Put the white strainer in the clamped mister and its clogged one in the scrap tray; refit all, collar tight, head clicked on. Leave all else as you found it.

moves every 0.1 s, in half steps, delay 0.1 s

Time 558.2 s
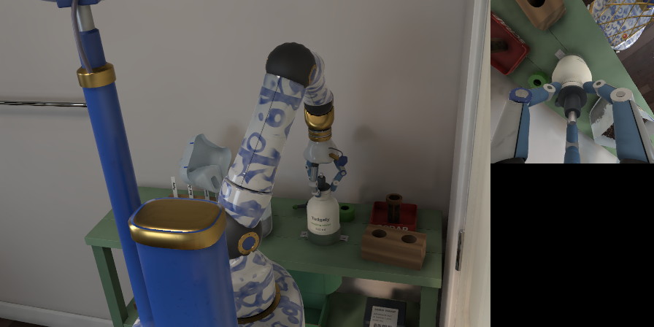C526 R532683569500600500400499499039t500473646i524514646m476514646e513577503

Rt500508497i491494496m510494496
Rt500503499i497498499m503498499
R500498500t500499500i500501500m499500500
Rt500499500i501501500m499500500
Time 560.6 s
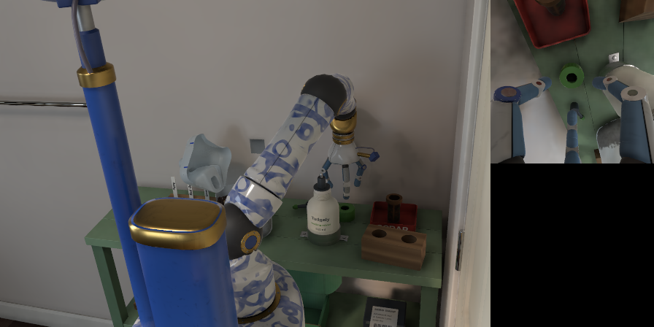C526 R550701592500600499412500452072t500456646i538522646m462522646e531601522

R500522500
R499508499500498500500
hold
hold
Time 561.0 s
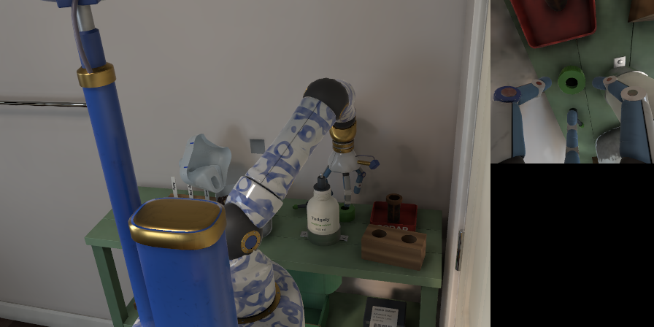C526 R550704592500600500413500450072t500456646i538522646m462522646e532602522

R501514501
R501532501
R501546499
R501552499
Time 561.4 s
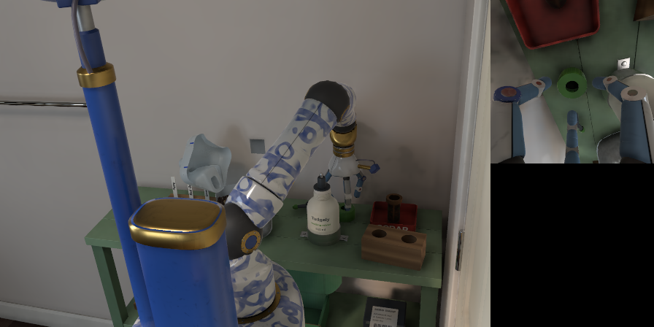C526 R551708592500600500413500450072t500456646i538522646m462522646e532604523

R501546499
R500536500
R500518500
hold
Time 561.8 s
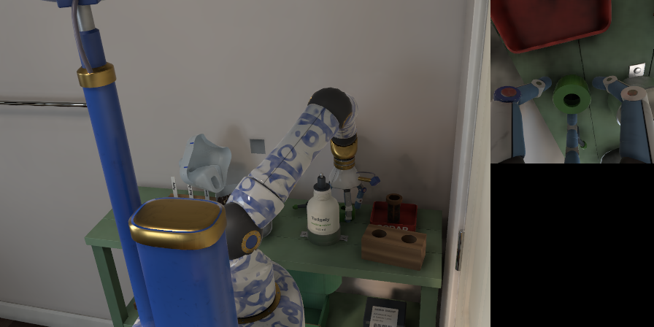C526 R551717592500600500413500450072t500456646i538522646m462522646e534609526

hold
hold
Rt500505500i495498500m505498500
Rt500511500i491495500m510495500
Rt500512500i490494500m510494500
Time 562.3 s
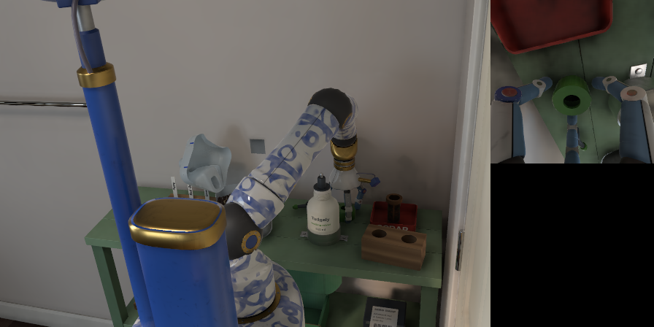C526 R551718592500600500413500450063t500460646i534520646m466520646e534609526

Rt500501500i498499500m502499500
Rt500505499i493496499m508495498
Rt500511496i486492495m515491494
Rt500516495i481489493m519489493
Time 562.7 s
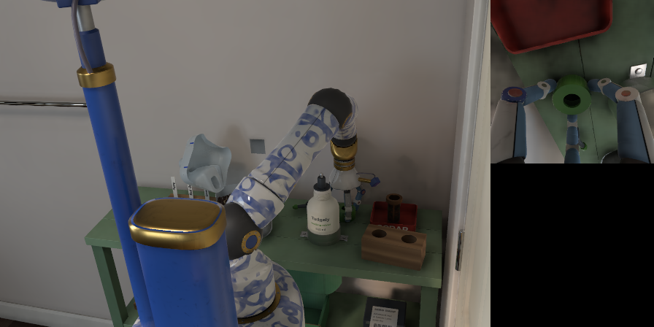C526 R551718592500600500413500450054t500465646i530517646m470517646e534609526

hold
R500488500501498501500t500514496
R500466500501496501500
R499440499500490500500
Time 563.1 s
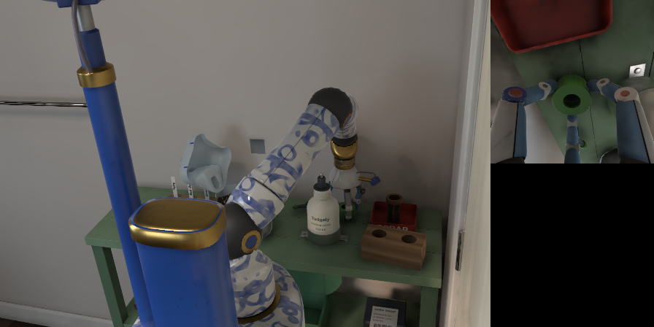C526 R551716592500600500414500450052t500466646i529516646m471517646e534609525

R499416499499482499500
R501400499500476500500
R500394500500474500500
R499392499499474501500
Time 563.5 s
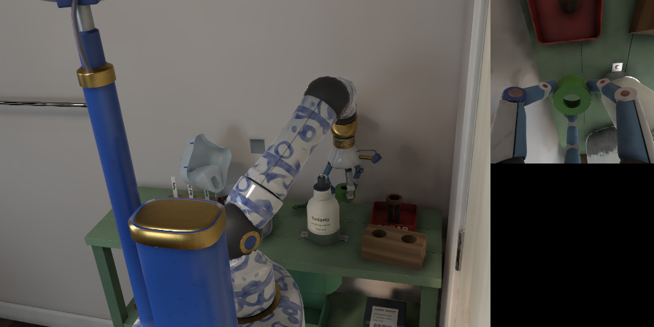C526 R551697591500600501422501438052t500466646i529516646m471517646e532601520

R496392496499474501500
R487396482499472501500
R473406464500472500500e481452453
R457420449500470500500
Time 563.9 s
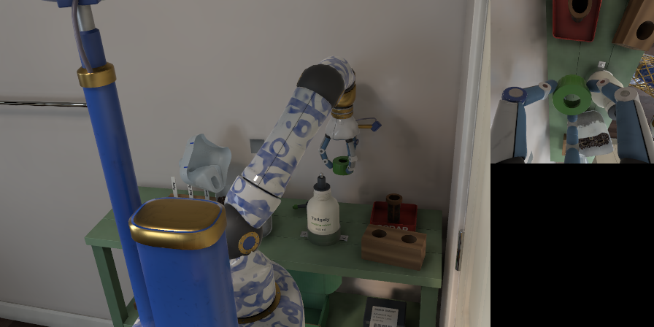C526 R548672588500600501438501422052t500466646i529516646m471517646e527589511

R448436436499472501500
R442452430497472500500
R441466429497472500500
R451488441499476501500
